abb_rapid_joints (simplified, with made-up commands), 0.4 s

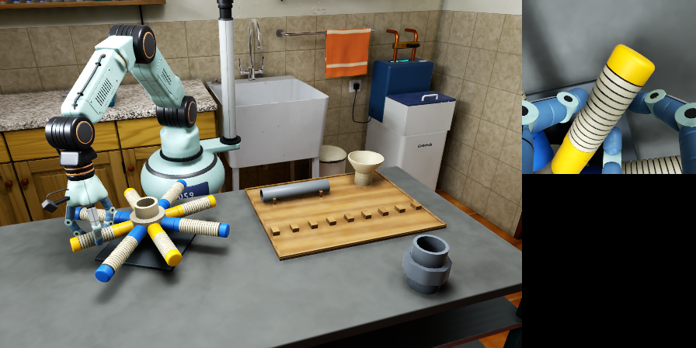R joints 30 34 82 9 54 132, 524 -285 70, 12 2 -99, -97 -22 -12, 38, tips 0 -29 147, 21 15 146, -20 16 145. Torso joints 311. Base. Camera 1371 -152 594, -85 29 -44, 33 94 -2
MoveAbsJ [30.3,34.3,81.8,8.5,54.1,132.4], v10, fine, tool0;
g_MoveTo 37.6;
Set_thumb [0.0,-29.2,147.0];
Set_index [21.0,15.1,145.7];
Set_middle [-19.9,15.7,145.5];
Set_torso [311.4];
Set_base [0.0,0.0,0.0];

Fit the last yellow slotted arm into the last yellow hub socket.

MoveAbsJ [30.6,33.9,81.3,8.6,55.1,131.8], v20, fine, tool0;
g_MoveTo 46.9;
Set_thumb [0.0,-35.4,147.3];
Set_index [26.5,17.8,146.0];
Set_middle [-24.7,18.4,145.8];
Set_base [0.0,0.1,0.0];
